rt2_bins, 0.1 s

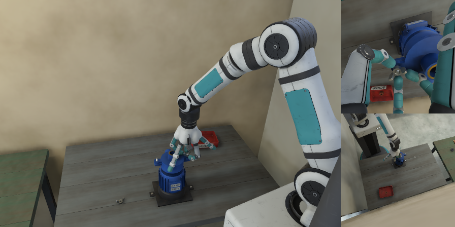R 520 134 188, 0 0 -100, 98 17 0, 27, tips 0 -21 133, 109 -36 132, 13 17 133, -13 18 133, -112 -36 130. Base. Camera -203 558 890, 77 -37 -52, -43 -90 1

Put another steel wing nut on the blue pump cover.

0 128 128 133 128 128 128 211 128 128 128 128 128 128 128 128 128 128 128 128 128 128 128 128 128 128
